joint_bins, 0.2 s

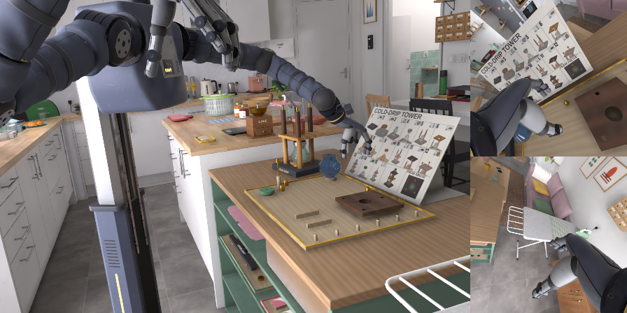R joints -18 69 60 116 81 -98 8, 374 -500 499, 0 0 -100, 100 0 0, 96, tips 15 -12 123, 21 106 124, 4 106 125, -13 107 122, -28 104 102. L joints 72 44 -101 84 37 -64 98, 617 306 162, 1 1 -100, -82 -57 -1, 75, tips 15 -1 124, 24 -91 125, 6 -92 125, -10 -40 66, -22 -39 59. Torso joints 875. Base. Camera 564 -992 496, -27 93 -24, 96 25 -9

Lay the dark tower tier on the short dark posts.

128 128 128 128 128 128 128 255 128 128 128 128 128 128 128 128 128 128 128 128 128 128 128 123 100 125 93 133 141 123 199 128 128 128 128 128 128 128 128 128 128 128 128 128 128 128 129 128 128 128
